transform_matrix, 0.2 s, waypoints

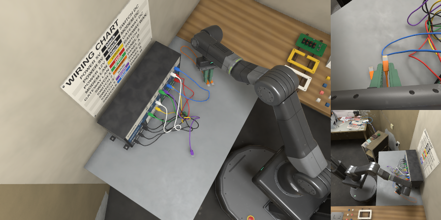R 656 -39 836, -40 32 -86, 44 89 12, 12. Base. Camera 436 434 1878, 23 -20 -95, -68 -73 -1
matrix: -0.804 0.442 -0.397 0.656 0.333 0.889 0.316 -0.039 0.492 0.122 -0.862 0.836; gripper: 0.012
base: 0.000 0.000 0.000

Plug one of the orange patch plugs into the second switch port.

matrix: -0.782 0.496 -0.377 0.639 0.381 0.860 0.340 -0.019 0.493 0.122 -0.861 0.884; gripper: 0.000
